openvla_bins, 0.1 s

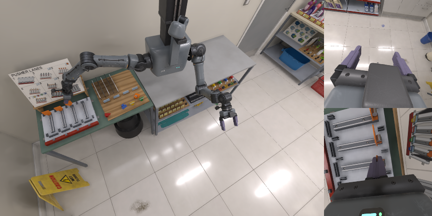R -842 -53 1265, -46 62 64, -47 -78 42, 3. L 479 130 1020, 24 95 18, -94 28 -20, 94. Base. Camera 2075, 4 -50 -87

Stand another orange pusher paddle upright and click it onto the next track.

128 130 132 128 128 128 0 128 128 128 128 128 128 255 128 128 128
